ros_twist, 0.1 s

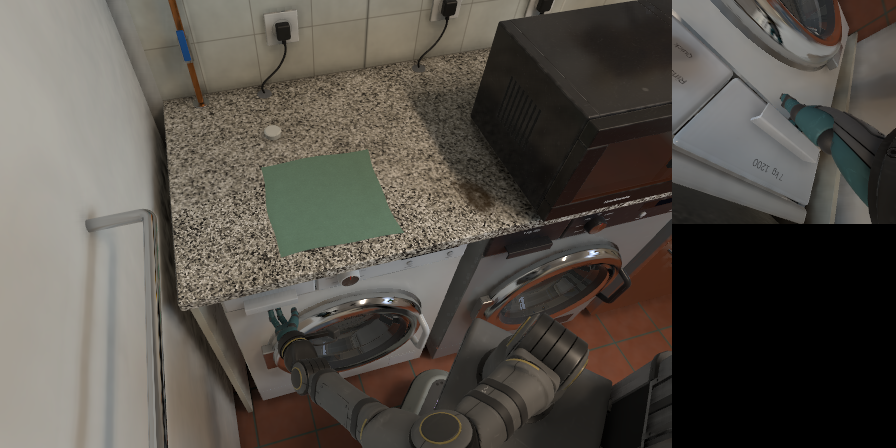R 577 71 780, 76 -59 29, 34 -2 -94, 0, tips 54 80 67, 20 70 89, 4 71 94. Camera 226 422 1688, 29 -52 -80, -87 -49 0

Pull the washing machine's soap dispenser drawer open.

twist: {linear: {x: -0.127, y: 0.126, z: 0.003}, angular: {x: 0.00, y: 0.00, z: 0.00}}
gripper: {position: 0.000}
thumb: {thumb_x: 0.000, thumb_y: 0.000, thumb_z: 0.000}
index: {index_x: 0.000, index_y: 0.000, index_z: 0.000}
middle: {middle_x: 0.000, middle_y: 0.000, middle_z: 0.000}
